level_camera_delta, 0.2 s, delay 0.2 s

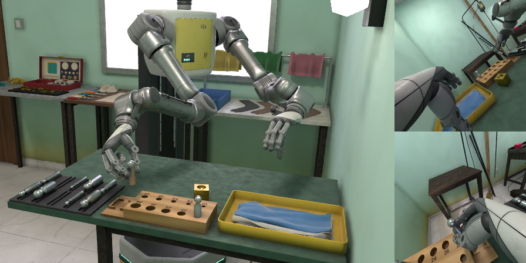R -174 401 981, 54 67 -51, -79 19 -58, 15, tips 16 35 134, 25 65 136, 5 66 135, -11 47 60. L 243 375 1110, -25 87 -42, 44 49 75, 93, tips 10 4 133, 25 -106 136, 6 -106 136, -11 -107 132. Base. Camera 1303, 1 28 96, 100 -2 0

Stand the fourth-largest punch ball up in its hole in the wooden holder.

R559502465473485491485t501534485i497481492m500484492r500500500 L500500500500500500501t500500500m500500500r500500500 B500500500
